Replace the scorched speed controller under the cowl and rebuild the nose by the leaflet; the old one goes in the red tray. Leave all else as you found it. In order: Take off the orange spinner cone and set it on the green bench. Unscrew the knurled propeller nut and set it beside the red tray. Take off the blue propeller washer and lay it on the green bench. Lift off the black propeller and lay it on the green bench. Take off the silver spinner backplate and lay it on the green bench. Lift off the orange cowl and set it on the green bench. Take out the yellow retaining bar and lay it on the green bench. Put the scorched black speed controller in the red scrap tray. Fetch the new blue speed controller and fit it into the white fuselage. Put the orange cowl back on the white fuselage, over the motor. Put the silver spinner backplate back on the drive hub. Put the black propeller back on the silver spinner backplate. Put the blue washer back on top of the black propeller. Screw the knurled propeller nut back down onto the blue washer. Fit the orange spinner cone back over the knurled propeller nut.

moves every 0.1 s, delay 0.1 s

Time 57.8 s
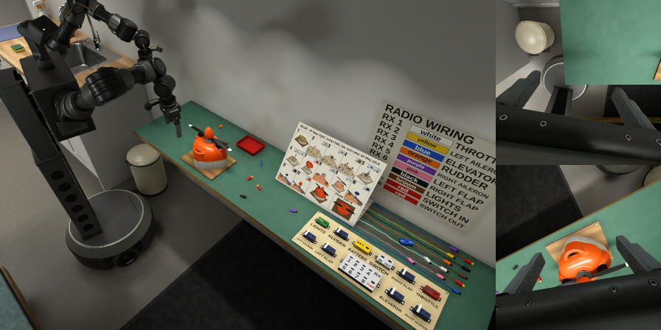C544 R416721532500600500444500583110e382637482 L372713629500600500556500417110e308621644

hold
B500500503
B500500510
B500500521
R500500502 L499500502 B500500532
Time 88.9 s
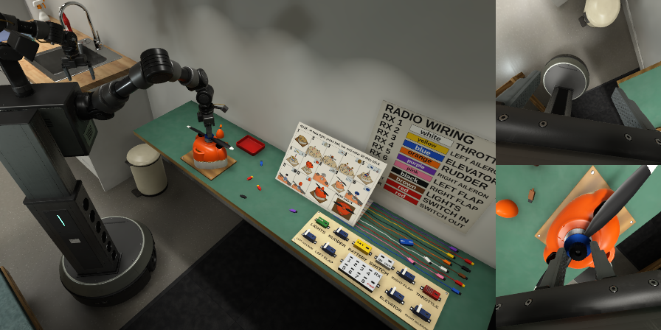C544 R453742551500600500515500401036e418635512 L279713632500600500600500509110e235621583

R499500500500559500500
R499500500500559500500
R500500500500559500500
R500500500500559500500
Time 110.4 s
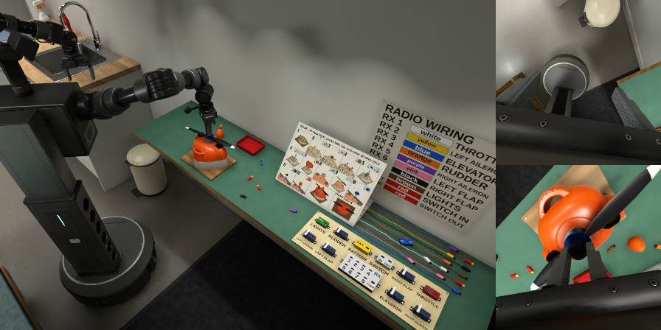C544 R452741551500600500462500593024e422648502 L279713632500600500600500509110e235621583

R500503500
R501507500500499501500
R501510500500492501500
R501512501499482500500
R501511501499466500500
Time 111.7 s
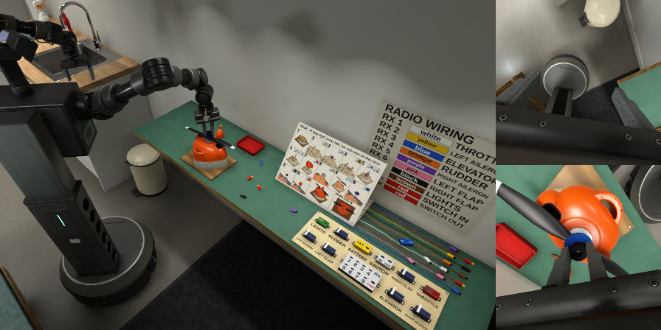C544 R452742551501600500408501460024e420641507 L279713631500600500600500509110e235621583

R501508501500443501500
R501508501500442501500
R501508501500442500500
R501508501500442500500
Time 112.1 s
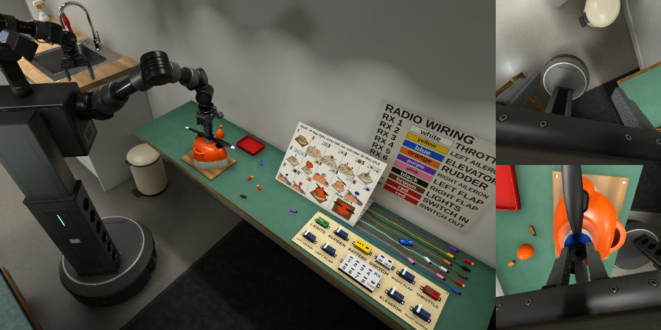C544 R452742551500600500467500406024e418637511 L279713632500600500600500509110e235621583

R501508501500442500500
R501508501500442500500
R501508501500442500500
R501508501499443501500
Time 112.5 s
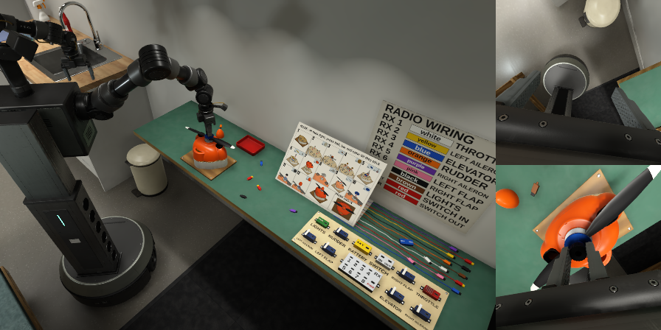C544 R452742551501600501547500412024e417633514 L279713632500600500600500509110e235621583

R501508501499443501500
R501508501500442500500
R501508500500442500500
R501508500500442501500
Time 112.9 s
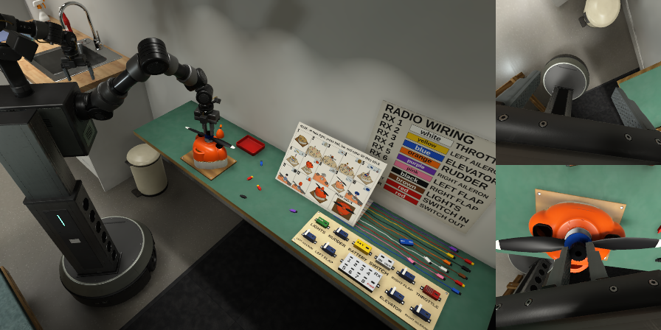C544 R452741551501600500597500475024e415630519 L279713632500600500600500509110e235621583

R501507501499443501500
R501507501499448500500
R501507500500456500500
R501508500500474501500
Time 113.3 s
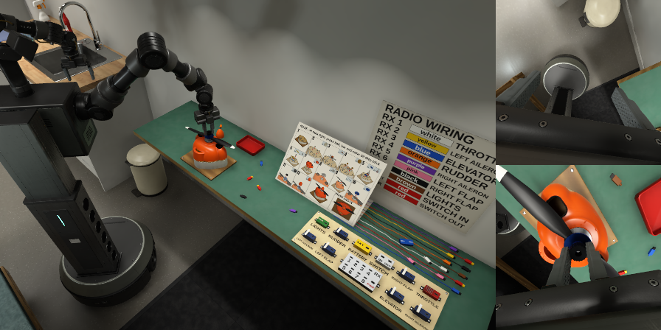C544 R452741551500600500587500549024e414627525 L279713632500600500600500509110e235621583

R501508500500489501500
hold
hold
R501505500500500500508
R500503500
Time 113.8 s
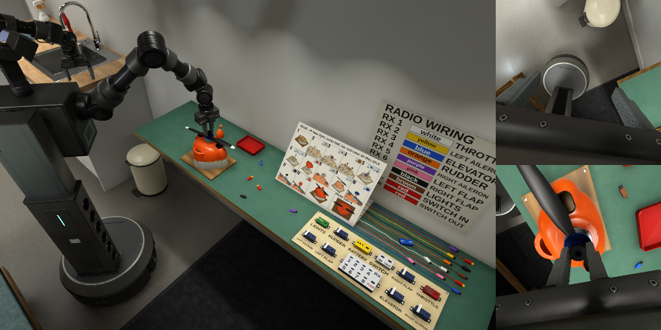C544 R452741551500600500578500563024e413626526 L279713632500600500600500509110e235621583

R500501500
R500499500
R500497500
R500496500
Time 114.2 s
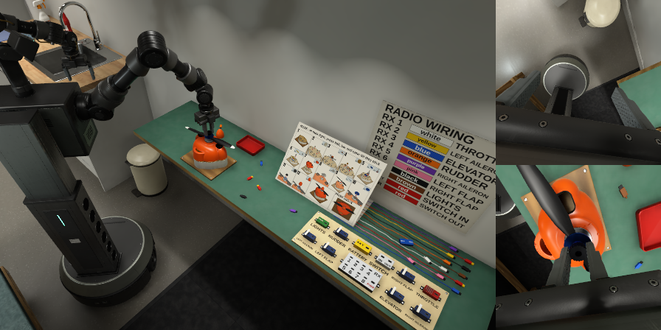C544 R452741551500600500578500563025e413626526 L279713632500600500600500509110e235621583

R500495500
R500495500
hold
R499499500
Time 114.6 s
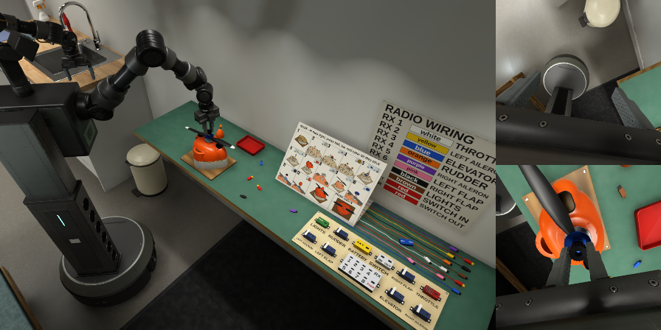C544 R452739551500600500578500563025e412625526 L279713632500600500600500509110e235621583

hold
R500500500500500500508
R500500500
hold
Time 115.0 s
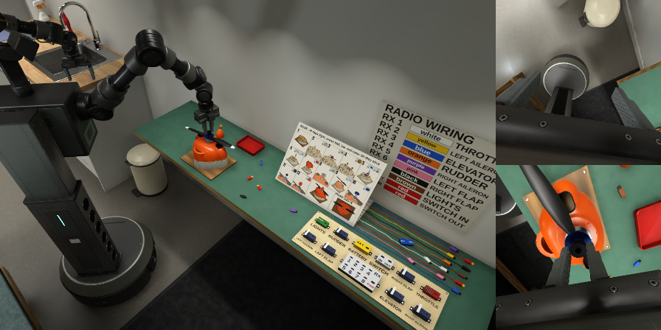C544 R452739551500600500578500563025e412625525 L279713632500600500600500509110e235621583

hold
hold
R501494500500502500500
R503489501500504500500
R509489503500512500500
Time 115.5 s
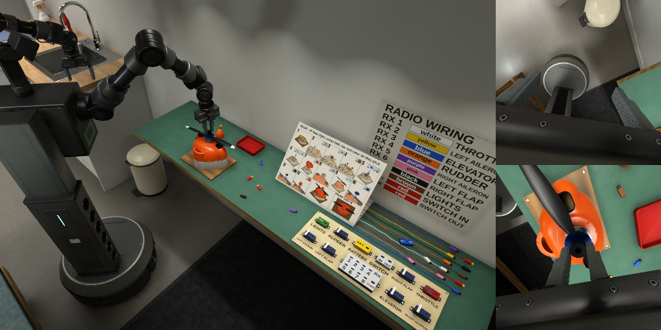C544 R453738551500600500579500561025e411624525 L279713632500600500600500509110e235621583

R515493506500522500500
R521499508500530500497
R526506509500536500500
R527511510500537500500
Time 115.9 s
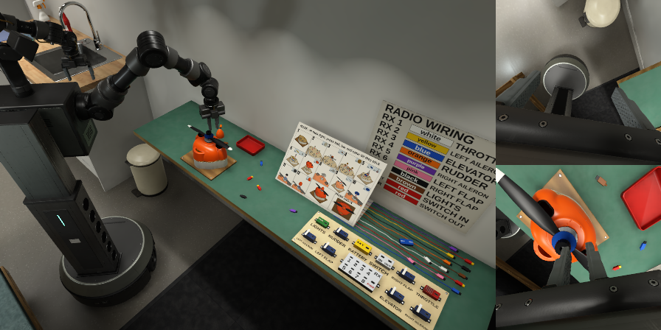C544 R461736554500600500597500524022e415628526 L279713632500600500600500509110e235621583

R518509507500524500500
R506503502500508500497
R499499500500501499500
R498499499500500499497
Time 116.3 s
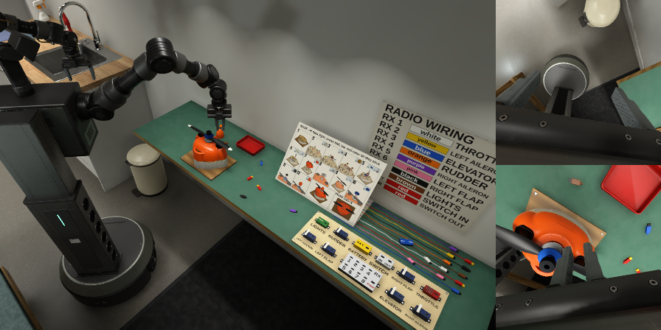C544 R466739556499600500600501503017e418632527 L280713632500600500600500509110e235621583

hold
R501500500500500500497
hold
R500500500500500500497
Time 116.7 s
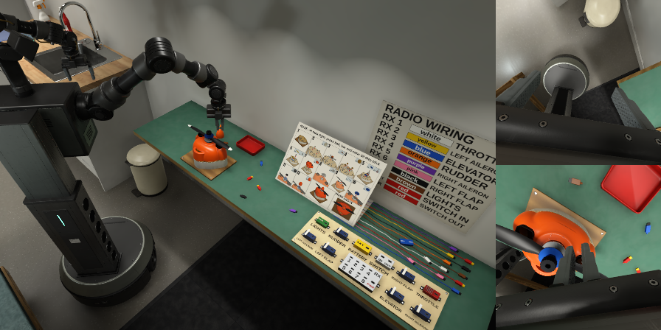C544 R466739556500600500600500502011e418632527 L279713632500600500600500509110e235621583

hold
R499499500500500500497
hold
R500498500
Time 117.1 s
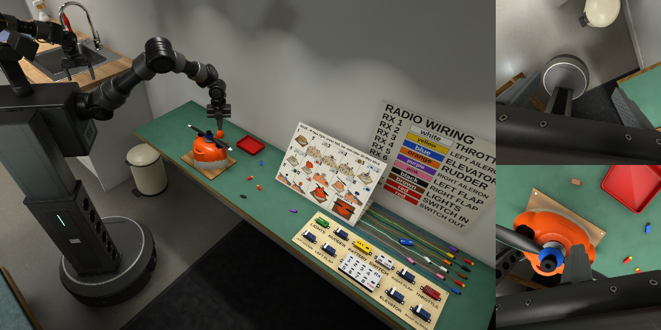C544 R466738556500600500600500502000e418632527 L279713632500600500600500509110e235621583

R500493500500501500500
R499489499500506500534
R497491499500515499500
R496495499500524499500
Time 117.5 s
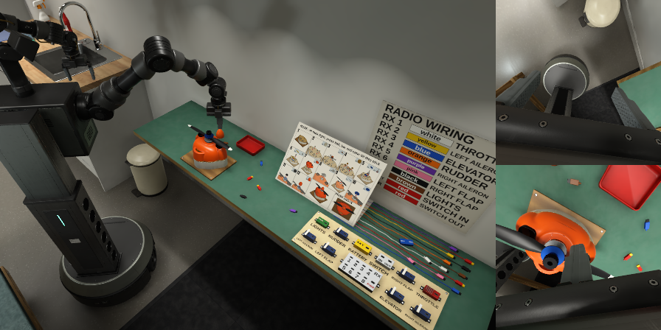C544 R466736556500600500600500496004e417631527 L279713632500600500600500509110e235621583

R495497498500533500500
R495497497500539501500
R494498498500543500500
R493498498500543500500
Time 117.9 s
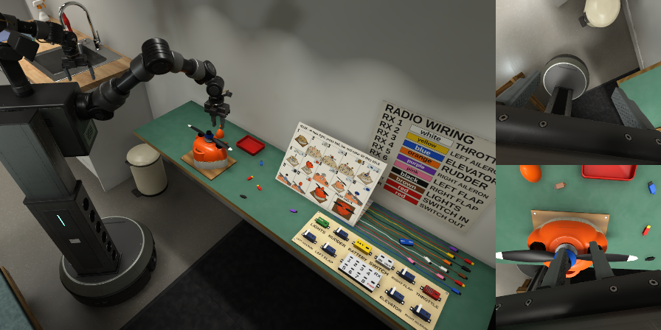C544 R464734555500600500586500449034e417631523 L279713632500600500600500509110e235621583

R492498497500543500500
R493498497500543500500
R494499498500543500500
R494499498500543500500
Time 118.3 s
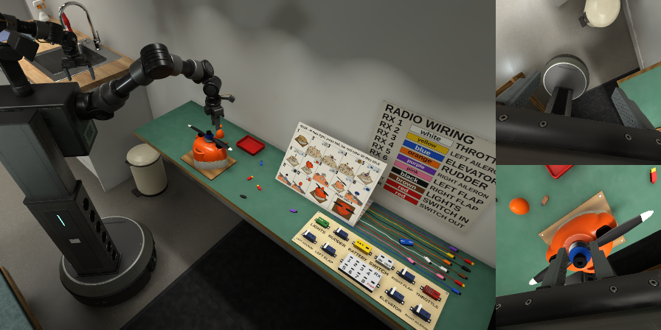C544 R461734554501600500540500408034e417633517 L279713632500600500600500509110e235621583

R493499498499544500500
R493499497499543500500
R493499498500543500500
R493499498500543500500
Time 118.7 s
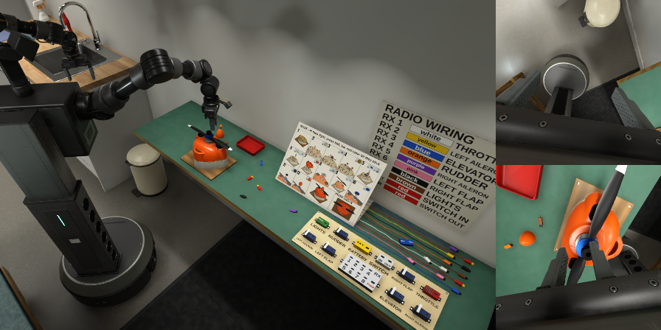C544 R458733553501600500478500403034e418636512 L279713632500600500600500509110e235621583

R493500497500543500500
R493500497500543500500
R493500498500543501500
R494500498500543500500
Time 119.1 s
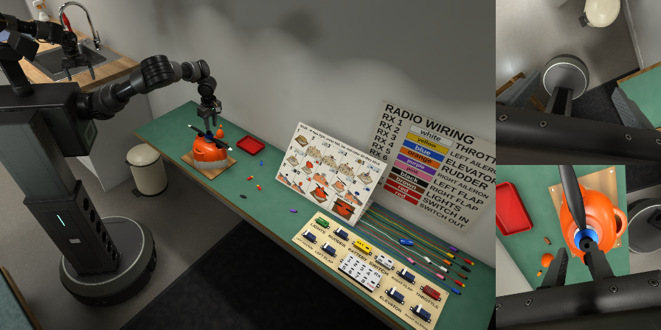C544 R455733552500600500425500434034e419639507 L279713632500600500600500509110e235621583

R494501498500543500500
R493501498500541500500
R494502498500535500500
R496504498500526500500
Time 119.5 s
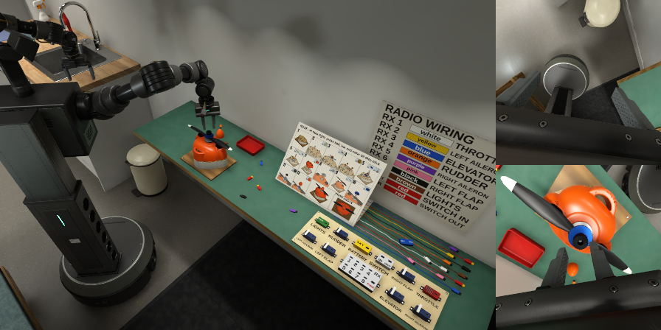C544 R453734551500600500401500489034e419642504 L279713632500600500600500509110e235621583

R498509499500514500500
R499514499500506500500
R500516500
R499513500
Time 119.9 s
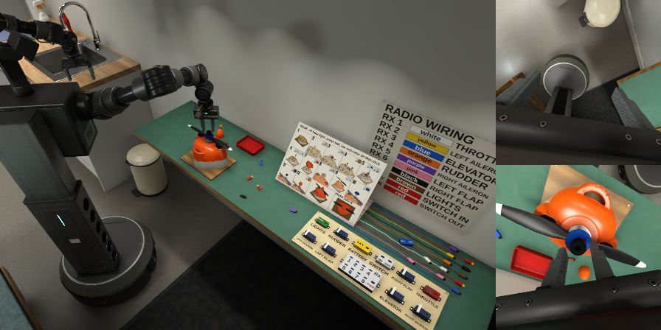C544 R452738551500600500400500508034e421645502 L279713632500600500600500509110e235621583

R499507500
R500502500500500500500
hold
hold
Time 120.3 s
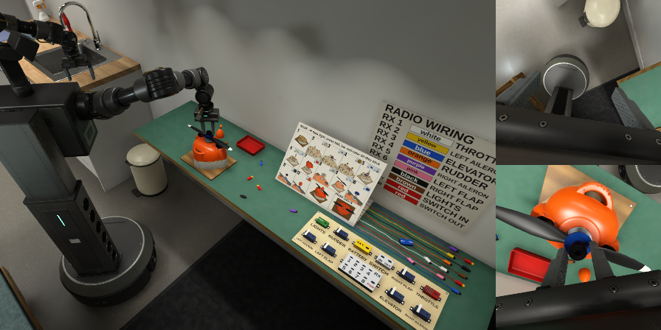C544 R452741551500600500400500508034e422647502 L279713632500600500600500509110e235621583

R499499500500500500497
R499499500500500500496
hold
R500500499500500500497
hold
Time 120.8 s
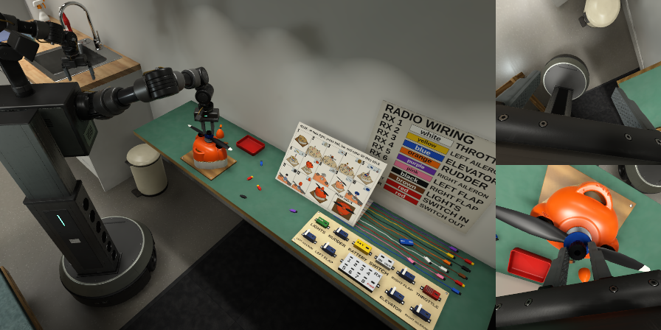C544 R452741551500600500400500508030e422647502 L279713632500600500600500509110e235621583

R500500500500500500497
hold
hold
hold
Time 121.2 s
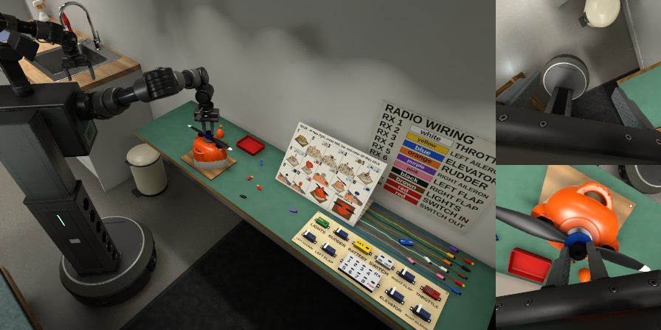C544 R452741551500600500400500508025e422647502 L279713632500600500600500509110e235621583

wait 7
R500503500500500500490
R501507500500499500490
R501509500500492500490
R501511501500482500500
R501511501500465501500
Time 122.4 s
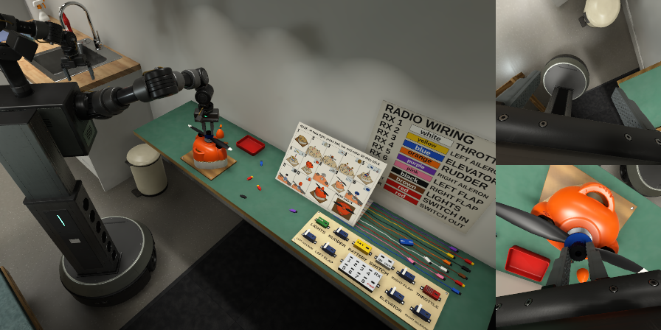C544 R452742551501600500400501496025e422647503 L279713632500600500600500509110e235621583

R502508501500450501500
R501506500500443500500
R500505500500441500500
R500505500500440500500
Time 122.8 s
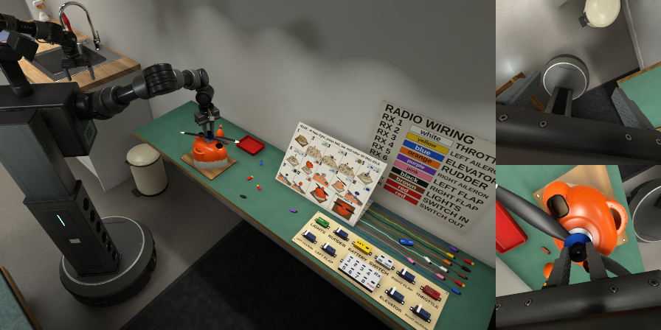C544 R452742551500600500424500435024e421645505 L279713632500600500600500509110e235621583

R501505500499441500500
R501505500499441500500
R501505501500442500500
R500505501500441501500
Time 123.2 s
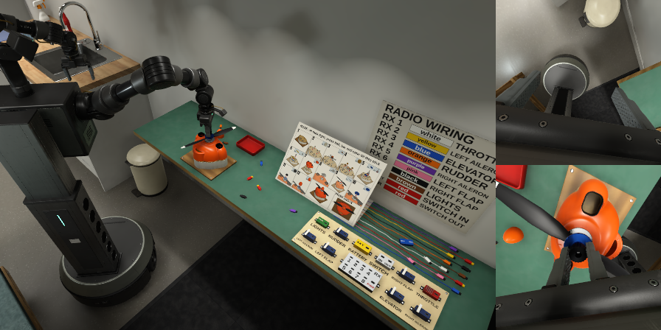C544 R452742551500600500508500400024e419639509 L279713632500600500600500509110e235621583

R500504500500441500500
R500504500500441500500
R500504500500441501500
R501504500500441501500e499495509
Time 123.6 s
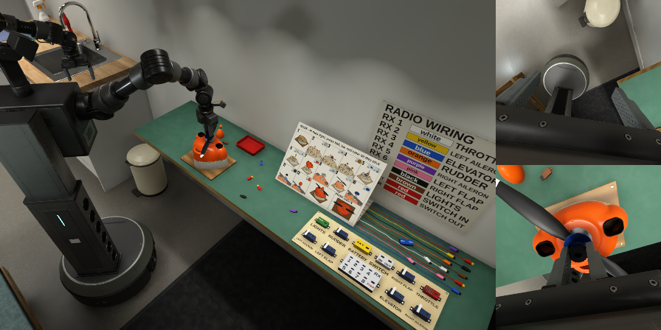C544 R452742551501600500574500433024e418636512 L279713632500600500600500509110e235621583

R501504500500442500500e499495509
R500504500500441500500e498494510
R500504501500442500500e498495511
R501504501499442500500
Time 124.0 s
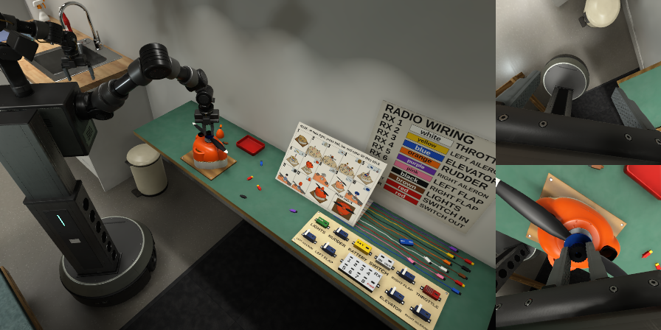C544 R452743551500600501599500511024e417633515 L279713632500600500600500509110e235621583

R501504500499443500500
R500504500500447500500
R500504500500456500500
R500504500500473500500
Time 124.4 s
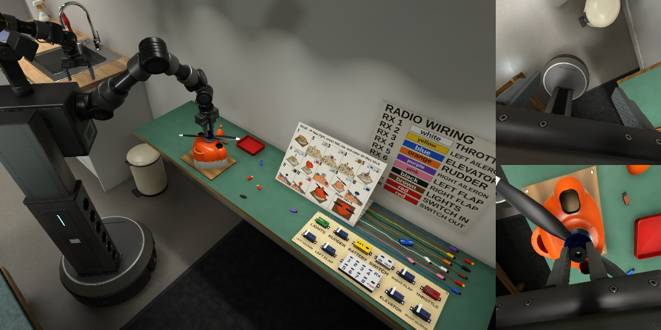C544 R452743551500600500562500578024e415630520 L279713632500600500600500509110e235621583

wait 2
R501503500
hold
R501503500500500500508
R501501500
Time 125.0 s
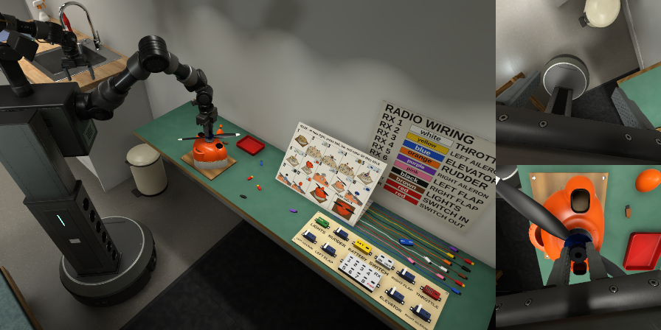C544 R452743551500600500549500587024e415629522 L279713632500600500600500509110e235621583

R500500500
R500499500
R500497500
R500496500
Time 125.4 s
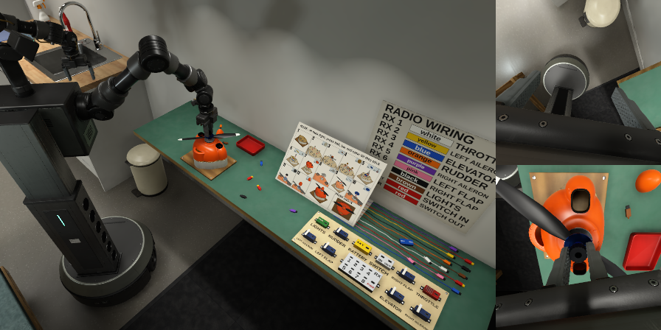C544 R452743551500600500549500587025e414628522 L279713632500600500600500509110e235621583

R500494500
R500494500
R500495500
hold
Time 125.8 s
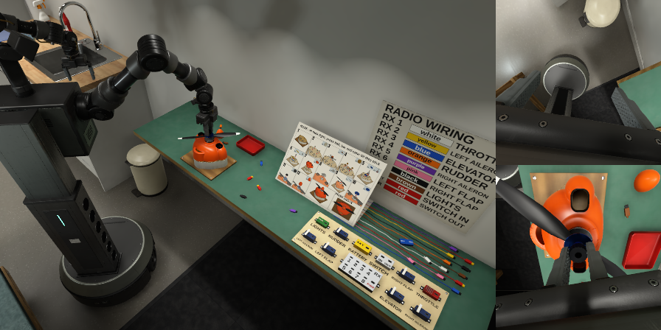C544 R452741551500600500549500587025e414627522 L279713632500600500600500509110e235621583

hold
hold
R499501500500500500490
R499503500
R499504499
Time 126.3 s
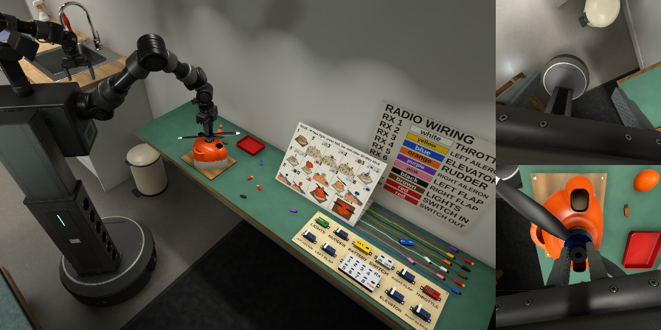C544 R452741551500600500549500587025e413627522 L279713632500600500600500509110e235621583

R499503499
hold
R500500500500500500512
hold
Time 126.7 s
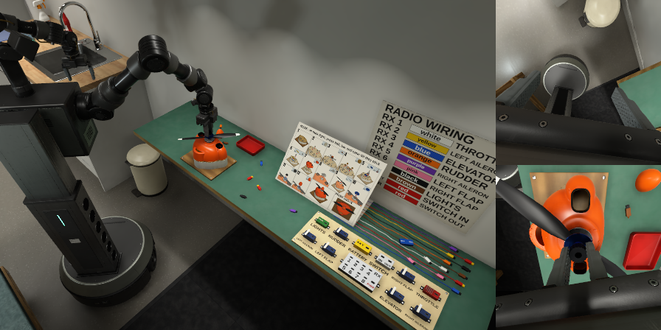C544 R452742551500600500549500587024e414628522 L279713632500600500600500509110e235621583

hold
hold
hold
R499498500
R499496500500503500500
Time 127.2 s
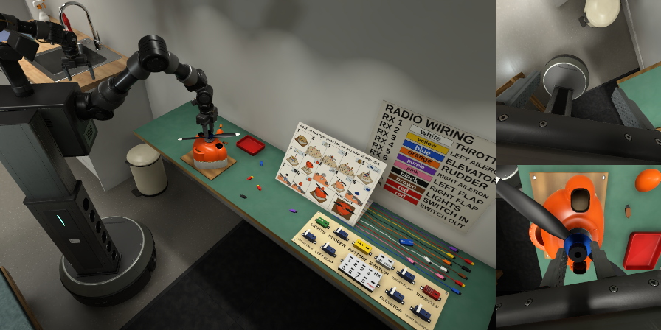C544 R452742551500600500549500587036e414628522 L279713632500600500600500509110e235621583

R499496500500517500500
R500498500500534500500
R500500500500547500500
R500500500500554500500
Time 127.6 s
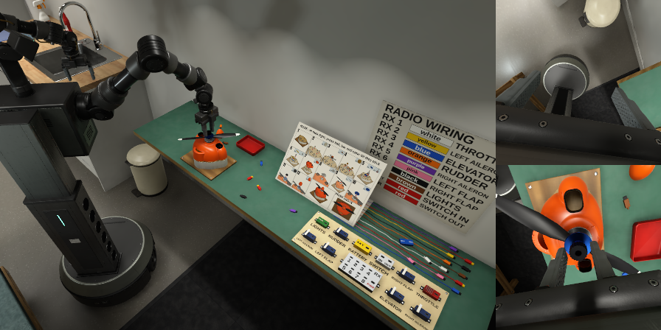C544 R452741551500600500575500566036e414629519 L279713632500600500600500509110e235621583

R500500500500556500500
R500500500500557500500
R500500500500557500500
R500500500500557500500
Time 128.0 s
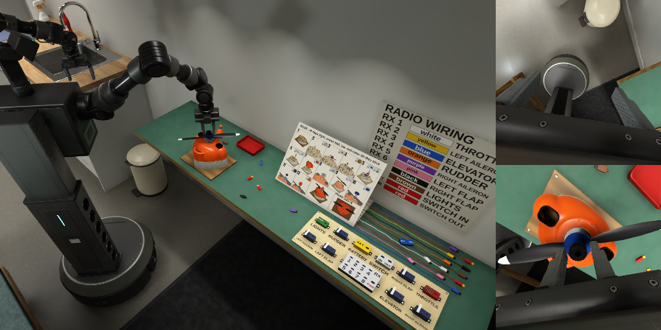C544 R452741551500600500600500490036e416632515 L279713632500600500600500509110e235621583

R500500500500556500500
R500500500500557500500
R500499500500558499500
R499499500499558499500
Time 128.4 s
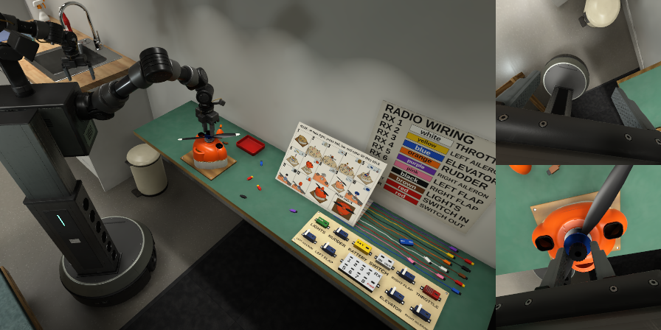C544 R452741551500600500569500427036e417635512 L279713632500600500600500509110e235621583

R499500500500557500500
R500500500500557500500e506513490
R500500500500557500500
R500500500500557500500
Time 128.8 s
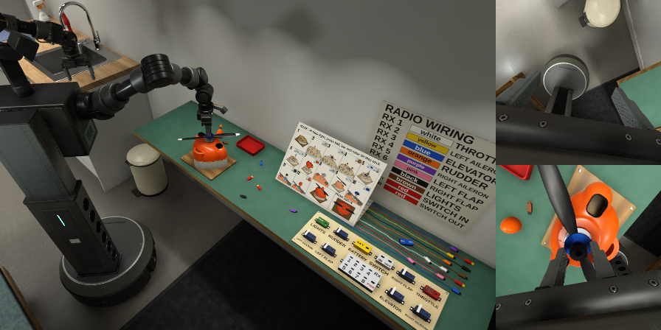C544 R452741551500600500492500400036e419639508 L279713632500600500600500509110e235621583

R499500500500558500500
R499500500500557500500
R499500500500556500500
R500500500500556500500
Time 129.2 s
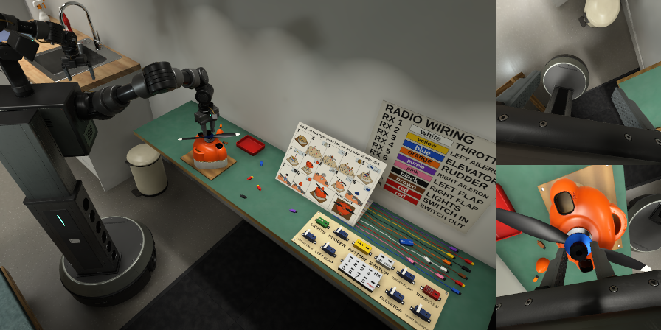C544 R452741551500600500421500439036e421643504 L279713632500600500600500509110e235621583

R500500500500551500500
R500500500500543500464
R500499500500526501500
hold
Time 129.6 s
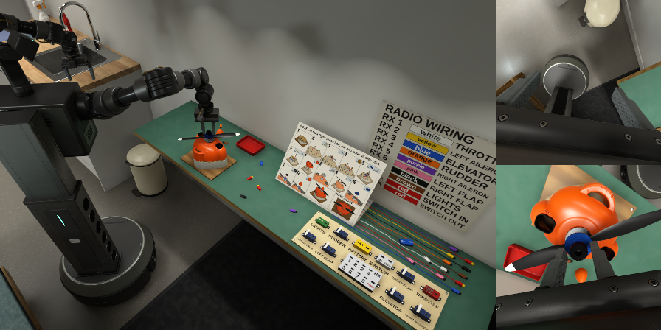C544 R452741551500600500400500508032e422647502 L279713632500600500600500509110e235621583

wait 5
R499499500
hold
hold
R499502500
